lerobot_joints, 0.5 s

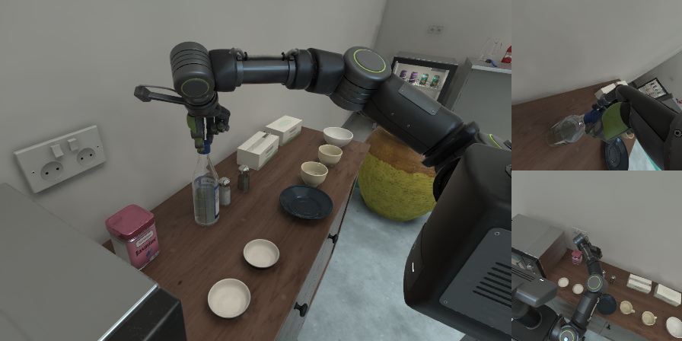R joints 116 12 71 64 -97 -103 108, 582 -64 237, 0 0 -100, 44 -90 0, 29, tips 16 29 113, 26 75 114, 6 74 114, -12 46 63, -26 44 57. Torso joints 740. Camera 211 369 527, 39 -75 -54, -86 -50 6
{"j1.pos": 115.6, "j2.pos": 12.2, "j3.pos": 71.3, "j4.pos": 64.4, "j5.pos": -97.1, "j6.pos": -103.0, "j7.pos": 108.1, "grip.pos": 35, "thumb_x.pos": 16.4, "thumb_y.pos": 28.8, "thumb_z.pos": 113.0, "index_x.pos": 25.5, "index_y.pos": 74.6, "index_z.pos": 113.9, "middle_x.pos": 6.5, "middle_y.pos": 74.3, "middle_z.pos": 114.3, "ring_x.pos": -11.6, "ring_y.pos": 46.1, "ring_z.pos": 63.4, "little_x.pos": -26.2, "little_y.pos": 43.8, "little_z.pos": 57.2, "t1.pos": 739.5}

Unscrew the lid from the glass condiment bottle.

{"j1.pos": 115.6, "j2.pos": 12.3, "j3.pos": 71.3, "j4.pos": 64.5, "j5.pos": -97.1, "j6.pos": -103.0, "j7.pos": 108.1, "grip.pos": 10, "thumb_x.pos": 20.2, "thumb_y.pos": 57.0, "thumb_z.pos": 101.0, "index_x.pos": 24.4, "index_y.pos": 60.9, "index_z.pos": 111.8, "middle_x.pos": 6.6, "middle_y.pos": 59.6, "middle_z.pos": 109.2, "ring_x.pos": -12.0, "ring_y.pos": 46.2, "ring_z.pos": 60.4, "little_x.pos": -25.2, "little_y.pos": 43.8, "little_z.pos": 55.8, "t1.pos": 739.5}
